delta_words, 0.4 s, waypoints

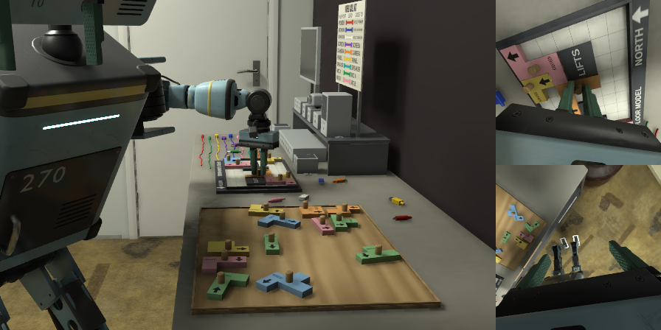R -227 30 636, 0 100 0, -55 0 -83, 110. L 34 404 1547, 0 100 0, -90 0 43, 18. Base. Camera 444, 0 24 97, 100 0 0

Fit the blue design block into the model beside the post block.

L right 2 up 27 near 7 open 12
